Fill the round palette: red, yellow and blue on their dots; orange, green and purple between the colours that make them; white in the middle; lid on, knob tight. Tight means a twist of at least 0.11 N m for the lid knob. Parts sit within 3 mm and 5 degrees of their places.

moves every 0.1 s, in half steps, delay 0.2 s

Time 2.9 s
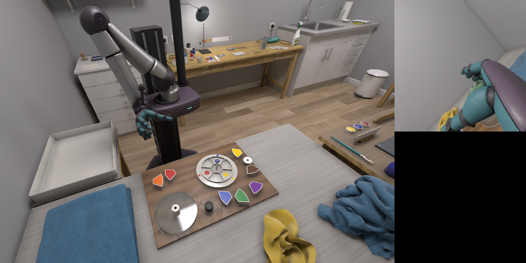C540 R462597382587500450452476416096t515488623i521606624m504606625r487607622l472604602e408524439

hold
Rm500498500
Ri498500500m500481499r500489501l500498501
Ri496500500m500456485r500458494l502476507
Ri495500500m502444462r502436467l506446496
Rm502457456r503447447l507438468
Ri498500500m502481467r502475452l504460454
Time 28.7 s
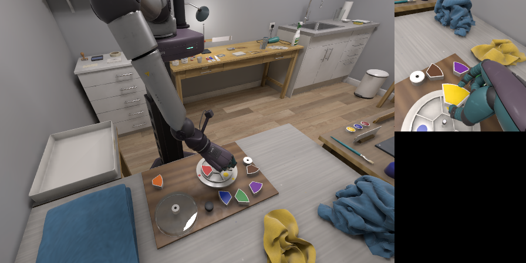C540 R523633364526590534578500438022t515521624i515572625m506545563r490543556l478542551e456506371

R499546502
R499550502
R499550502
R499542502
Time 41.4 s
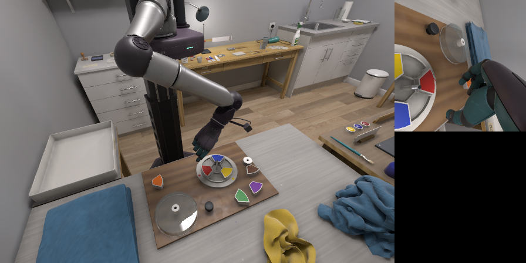C540 R497631374465592519451499413035t516512625i515580625m506544574r490540566l479540557e455535373

R345502436504576499500e387498534
R364514443506568502500e415508533
R384530453506560502500l501499501
R416554467505550503500
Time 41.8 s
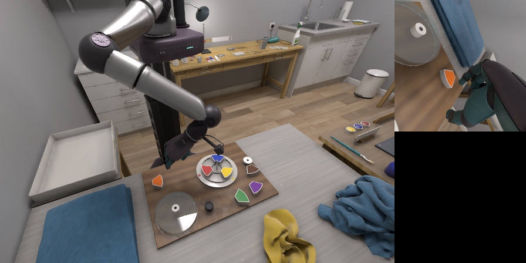C540 R472631363478592531419500442035t516512625i515580625m506544574r490540566l478540559e432534377

R442570478505542503500
R466572489503528503500
R483560495501516502500
R492538500e519520499
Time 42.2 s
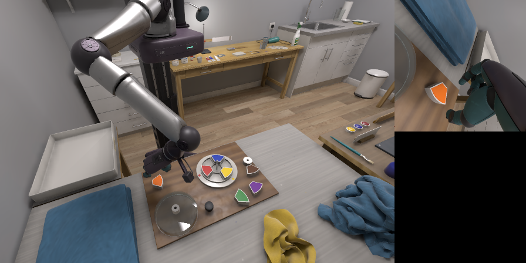C540 R457638357488591540405501469035t516512625i515580625m506544574r490540566l479539560e426538381

Re514504495
hold
hold
hold
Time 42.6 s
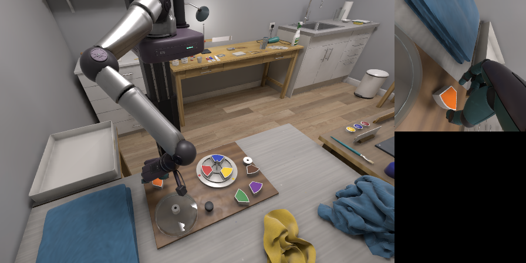C540 R455646356490590541403500476035t516512625i515580625m506544574r490540566l479539560e429543381

hold
hold
R501498502
hold
R503498503
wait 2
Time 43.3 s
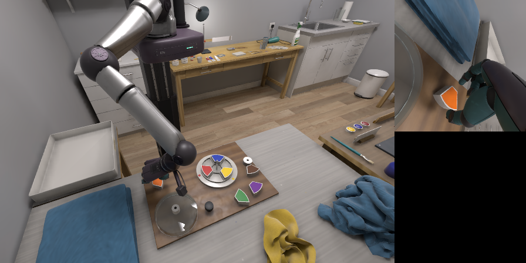C540 R455646356490591541403500476035t516512625i515580625m506544574r490540566l479539560e429542381

hold
hold
R499512502e512498495
R499522502e523494490
R499520502e532482482
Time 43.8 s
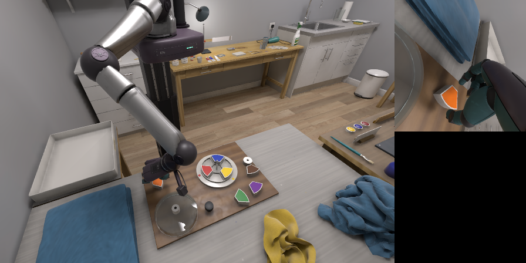C540 R455646356490591541403500476035t516512625i515580625m506544574r490540566l479539560e429542381

R500512500e532474480
Rt500505500i500496500e530470479
R499508502t500504500l500500499e529478483
R498514501l500501500e526488488
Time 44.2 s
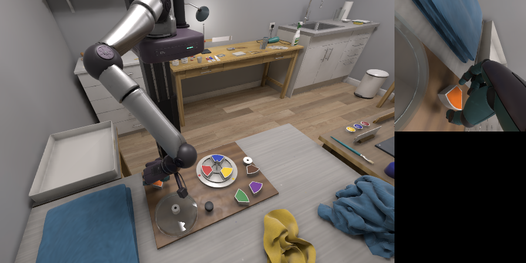C540 R455650356490591541403500476035t516512625i515580625m506544574r490540566l479539560e433540379

Rt499507500i499493500e520498493
R498508499499502502500t500505499i500495499r500500499l500500499
R499502502t500502500i500497500r501500500l500499500
R501500502500500500500t500501500i500498500
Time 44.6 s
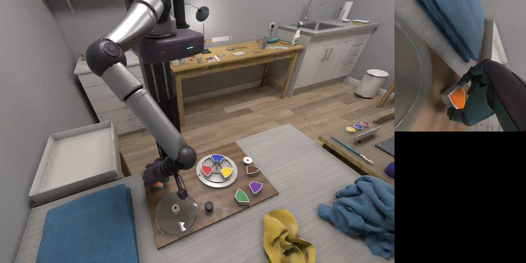C540 R455651356490591541403500476025t515519625i515574625m506544574r490540566l479539560e437538376

R499496502t501508499i501492499m500500499r500500499l500500499
R499492502t501515497i502485497m500500497r499500497l501500497
R499474502t501517496i502483496
R499450502500498500500t501517496i502482496m500500497r500500497l501501497
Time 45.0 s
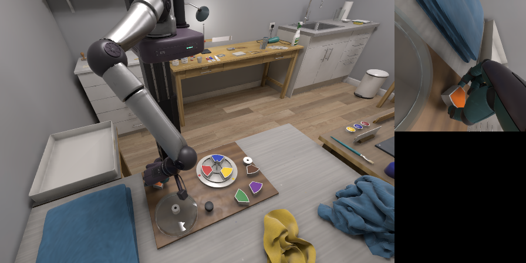C540 R455652356490590541403500476023t515520624i515572625m506544573r490540565l478539559e438538376

R503428503499482504500m500500497r500500497
R509418504498460508500m500500497l501501498
R515424506496440509500m500500497r500500497l500500498
R519436507495426511500
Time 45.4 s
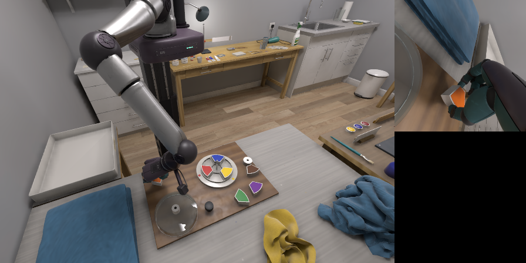C540 R455644356487591540404499472022t515521624i515572625m506544569r490540561l479540555e436533376

R520450510493418511500m500500497r500501497l500500498e526436486
R524458511493416511500e532442488
R528464512492414508500e534452490
R534470511492414506500m500501498r500501498l500501499e537454491
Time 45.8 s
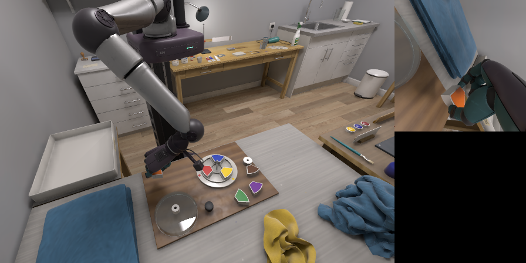C540 R457634356468590528423492437022t515521624i515571625m506544566r490540558l479540553e439520373

R538476514493414504500e535458493
R540482515495414503500e535466495
R542488515495414503500m500500499r499501499l500501499e530474496
R542494515496414501500
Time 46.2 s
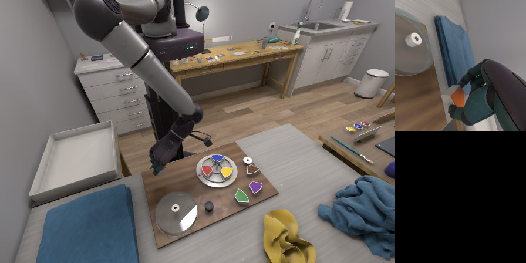C540 R462629357456590506461487409022t515521624i515571625m506545564r490541557l478541552e445513371

R542496513496414499500
R540498513496414499500
R540500515496414499500
R540500513499414498500e510482501
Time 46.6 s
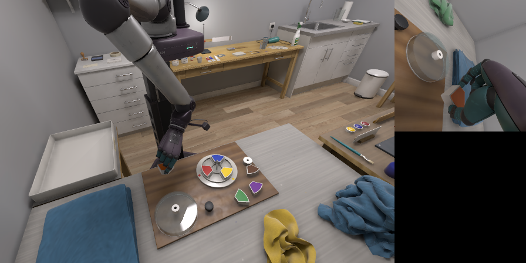C540 R469628357458589483507485401022t515521624i515571625m506545563r490542556l478542551e449509371

R538500512499414498500
R538498512501414498500
R536498512501412498500
R537498510500412500500
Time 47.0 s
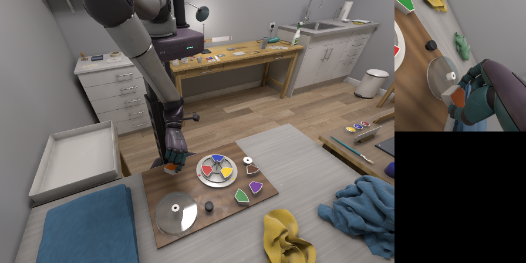C540 R476628358471589465551483416022t515521624i515571625m506545563r490542556l478542551e452506371

R537500510500412500500
R537500508500414500500
R536500505500414500500
R534500505502414501500
